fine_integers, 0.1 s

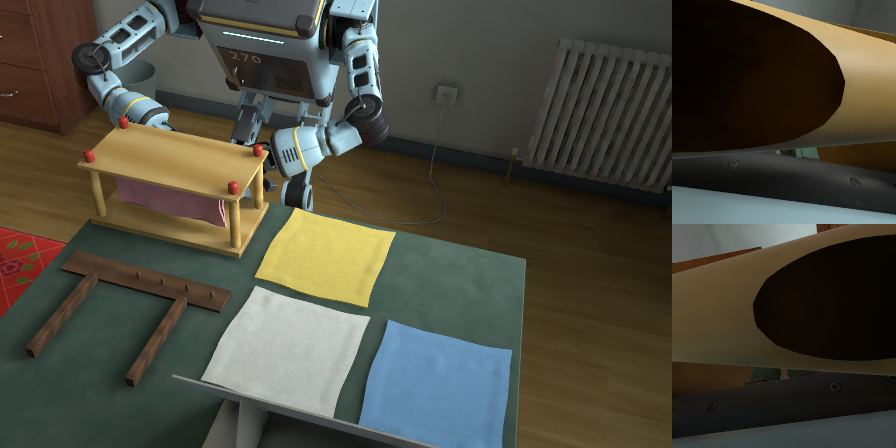R 688 -106 120, 95 -2 32, 32 0 -95, 8. L 691 94 120, 95 -2 31, -31 0 95, 8. Base. Camera 1726 567 981, -75 -15 -65, -25 97 7
68793,-10604,11959,-9599,9770,-13582,804,69124,9448,12023,9818,9544,13289,800,0,0,0

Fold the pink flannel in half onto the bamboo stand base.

68790,-10639,11971,-9576,9762,-13598,667,69127,9477,12033,9790,9539,13308,618,5,9,1
